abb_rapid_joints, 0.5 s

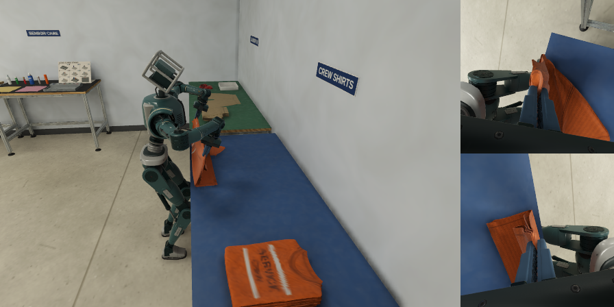R joints 111 73 -108 126 -67 103 -40, 275 -302 1012, -39 -2 -92, -92 -6 39, 3. L joints 115 84 -111 132 -67 105 -37, 239 323 1011, -38 -2 -92, 92 4 -38, 4. Torso joints 405. Base. Camera 236 -1674 1756, 12 87 -47, 99 -13 1
T_ROB_R: MoveAbsJ [110.6,73.1,-108.1,125.8,-66.8,103.0,-40.1], vmax, fine, tool0;
T_ROB_R: g_MoveTo 3.4;
T_ROB_L: MoveAbsJ [115.5,83.6,-111.5,131.5,-67.4,105.0,-37.3], vmax, fine, tool0;
T_ROB_L: g_MoveTo 3.5;
Set_torso [405.2];
Set_base [0.0,0.0,0.0];

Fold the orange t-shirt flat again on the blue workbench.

T_ROB_R: MoveAbsJ [103.3,63.3,-112.2,111.6,-73.0,94.7,-47.3], vmax, fine, tool0;
T_ROB_R: g_MoveTo 1.1;
T_ROB_L: MoveAbsJ [109.6,72.2,-118.7,118.1,-73.5,93.5,-44.0], vmax, fine, tool0;
T_ROB_L: g_MoveTo 0.6;
Set_base [-0.1,0.0,0.0];
